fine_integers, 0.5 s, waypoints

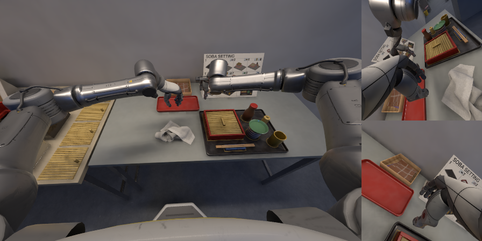R 754 -177 966, 0 0 -100, 100 0 0, 68, tips 12 9 134, 25 93 135, 6 93 136, -11 93 131. L 633 8 992, 8 2 -100, -34 94 -1, 26, tips 15 -30 134, 25 -72 136, 6 -72 135, -11 -72 131. Base. Head -3 50. Camera 133 -5 1453, 64 -3 -77, -5 -100 0
75358,-17743,96649,-22147,-22248,-43,6754,1178,924,13429,2478,9271,13496,647,9325,13583,-1126,9296,13129,63289,767,99175,-5248,30100,138,2596,1512,-2967,13420,2510,-7206,13573,615,-7161,13501,-1117,-7198,13111,0,0,0,-514,8731

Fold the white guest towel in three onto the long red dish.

74429,-17485,96786,-21659,-22728,-58,5880,1278,1324,13429,2478,8570,13596,647,8725,13583,-1126,8696,13129,63067,1181,99216,-5112,30123,128,3523,1412,-2367,13420,2510,-7706,13573,615,-7761,13501,-1117,-7798,13111,44,26,2,-497,8729
